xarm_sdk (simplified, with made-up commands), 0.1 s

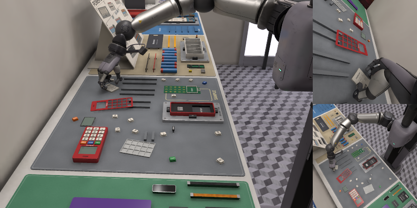R 630 -145 11, 0 0 -100, 60 80 0, 24, tips 14 14 91, 13 64 92, 5 37 62, -8 34 55. Base. Camera 417 764 473, 5 -86 -50, -100 -6 -1
arm.set_servo_cartesian([629.8, -144.7, 10.9, -179.9, 0.1, 143.2])
arm.set_gripper_position(253)
arm.move_thumb(13.6, 14.0, 90.8)
arm.move_index(13.4, 64.4, 91.6)
arm.move_middle(5.4, 36.7, 62.2)
arm.move_ring(-8.4, 33.5, 55.3)
base.move(0.0, 0.0, 0.0)

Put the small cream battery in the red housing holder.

arm.set_servo_cartesian([629.5, -144.6, 1.4, -179.9, 0.1, 143.2])
arm.set_gripper_position(257)
arm.move_thumb(12.7, 13.3, 90.3)
arm.move_middle(5.5, 36.7, 62.3)
arm.move_ring(-8.5, 33.5, 54.5)
